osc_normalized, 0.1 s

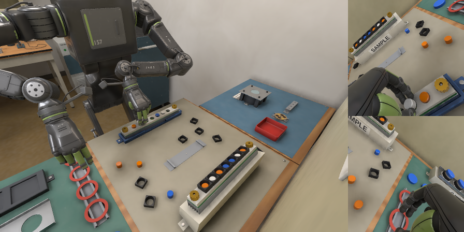R 450 -288 105, 0 1 -100, 100 -1 0, 25, tips 15 26 124, 23 67 125, 6 67 126, -10 40 66, -21 40 59. L 347 -35 60, 0 0 -100, -100 0 0, 13, tips 15 -33 124, 24 -61 126, 6 -60 125, -10 -43 56, -22 -42 51. Base. Camera 870 -289 520, -60 52 -61, 65 76 1

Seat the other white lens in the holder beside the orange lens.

[0.022, 0.122, -0.072, 0.000, 0.000, 0.000, 0.46, 0.000, 0.000, 0.000, 0.000, 0.000, 0.000, 0.000, 0.000, 0.000, 0.000, 0.000, 0.000, 0.000, 0.000, 0.000, 0.001, -0.001, -0.012, 0.000, 0.000, 0.000, 1.00, -0.003, 0.023, 0.008, 0.003, -0.016, 0.006, 0.001, -0.014, 0.003, 0.000, 0.000, 0.000, 0.000, 0.000, 0.000, 0.000, 0.000, 0.000]
